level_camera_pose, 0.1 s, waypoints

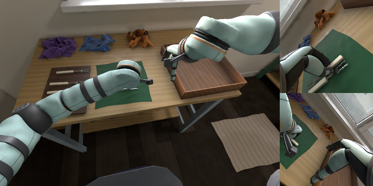R 116 319 313, 0 100 0, -18 0 98, 81, tips 13 -10 103, 18 89 104, 3 90 105. L -33 470 351, 0 100 0, 22 0 -98, 8, tips 12 -29 104, 17 -49 106, 4 -50 105. Base. Camera 488, 4 84 54, 100 -5 0
R529580328500600500482500598081t500500500i500500500m500500500 L492617338500600500522500402008t500500500i500500500m500500500 B500500500

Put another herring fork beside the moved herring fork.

L492617338500600500522500402000t500496499i500503499m500502500 B499499500
